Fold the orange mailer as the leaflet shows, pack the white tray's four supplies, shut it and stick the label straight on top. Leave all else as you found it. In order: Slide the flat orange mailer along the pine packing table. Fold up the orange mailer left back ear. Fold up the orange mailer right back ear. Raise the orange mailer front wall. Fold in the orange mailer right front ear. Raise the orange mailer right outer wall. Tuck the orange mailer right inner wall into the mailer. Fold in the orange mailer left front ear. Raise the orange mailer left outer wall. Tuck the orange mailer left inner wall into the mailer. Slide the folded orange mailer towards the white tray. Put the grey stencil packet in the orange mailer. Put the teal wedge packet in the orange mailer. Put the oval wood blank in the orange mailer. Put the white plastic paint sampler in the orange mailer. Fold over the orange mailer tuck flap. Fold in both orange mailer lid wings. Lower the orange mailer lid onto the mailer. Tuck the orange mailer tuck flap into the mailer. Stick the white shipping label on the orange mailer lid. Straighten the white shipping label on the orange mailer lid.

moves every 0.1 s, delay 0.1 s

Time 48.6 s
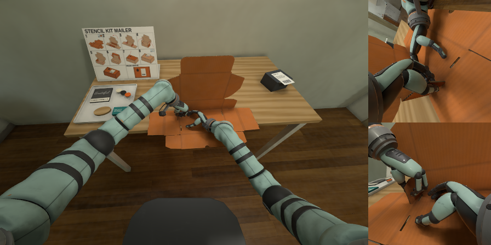C554 R505634352416553510506490599059t512504605i518576605m503577606e574617260 L494631358478596518403480490000t512475606i518466596m504463592e433589297 E500546

R532489498 L498506503499500502500
R546484498497499498500t495497499
R554482499497497497500t503501501m502500500
R557485501498497497500t506503502m504500500
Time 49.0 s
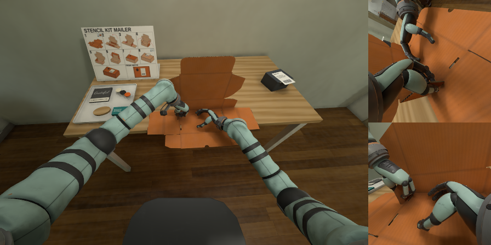C554 R523628350417556507504493600063t506500603i518576605m499575605e589612257 L494631357477596517403479491000t512475605i518466596m504463592e433588296 E500546

R557489505498497497500t507503501m504500500e537478502
R558493509498496497500e528479505
R557495512498496497500m502500500e521480508
R556496514498497498500
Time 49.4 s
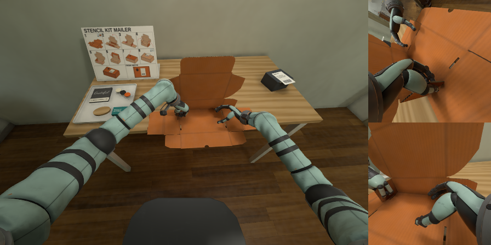C554 R549625354420560501499496600060t512503604i518576605m503575606e602603259 L494631357477596517403479491000t512475605i518466596m504463592e433588296 E500546

R556497513498497497500
R556497513498497497500
R552497512498498497500
R531497507
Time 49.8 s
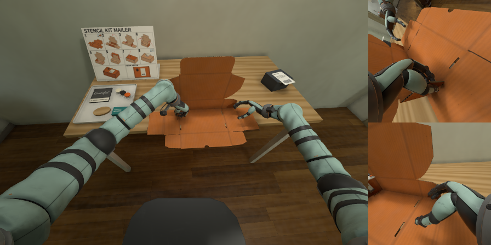C554 R573625359422562496494499600060t512503604i518576605m504575606e607595265 L494631357477596518403479491000t512475605i518466596m504463592e433588296 E500546

R509498502
hold
hold
hold
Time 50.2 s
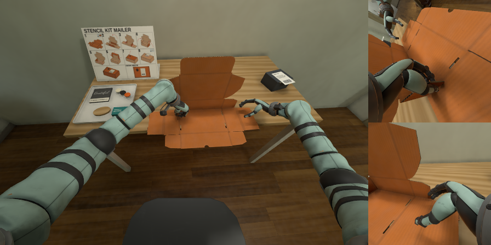C554 R576624360422563496494499600060t512503604i518576605m504575606e607594266 L494631357477596517403479491000t512475605i518466596m504463592e433588296 E500546

hold
R498500499
hold
R498499500
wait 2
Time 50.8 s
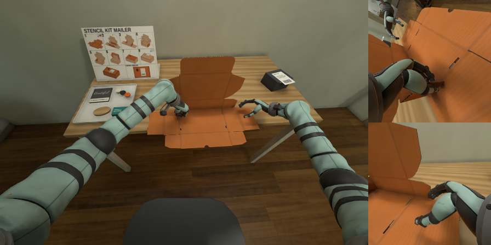C554 R575625360422563496494499600060t512503604i518576605m504575606e607595266 L494631357477596517403479491000t512475605i518466596m504463592e433588296 E500546

Lm500495506
Lm500488508
hold
Lm501487507
Lm501486506
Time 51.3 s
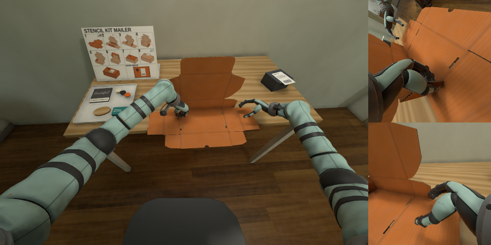C554 R575625360422563496494499600060t512503604i518576605m504575606e607595266 L494631357477596517403479490003t512474605i518465596m504451601e433588296 E500546

Lm501486505
Lm501485504
Lm501485503
Lm501485502
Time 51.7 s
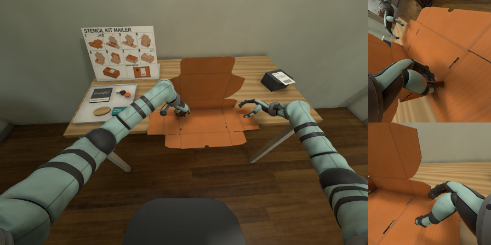C554 R575625360422563496494499600060t512503604i518576605m504575606e607595266 L494631357477596517403479490012t512474605i518465596m506434607e433588296 E500546

Lm500484501
Lm500484500
Lm500484498
Lm498493497
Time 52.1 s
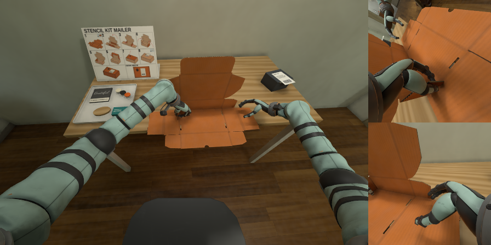C554 R575625360422563496494499600060t512503604i518576605m504575606e607595266 L494631357477596517403478490022t511474605i518465596m506414608e433588296 E500546

Lm497484496
Lm498484495
Li497505497m499485495
Lm500485493
